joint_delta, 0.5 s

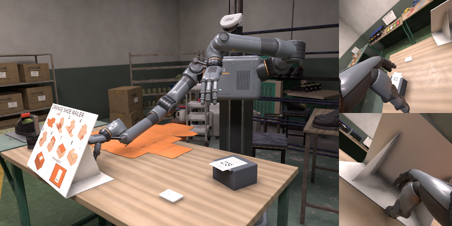R joints 34 33 0 37 -25 -9 57, 749 -582 818, 52 -26 -82, 74 -34 58, 63, tips 17 8 123, 27 87 125, 6 87 125, -16 87 121. L joints 98 36 -70 79 -112 81 -116, 601 -65 1063, 0 0 -100, -100 0 0, 96, tips 17 13 122, 29 -106 123, 6 -107 125, -18 -107 121. Torso joints 604. Base. Camera 1671 115 1239, -93 -30 -21, -30 95 -4

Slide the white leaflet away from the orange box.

R522488533458467524494501t500498500i500500500m500500500r500500500 L500497500495500499497500 B500500500
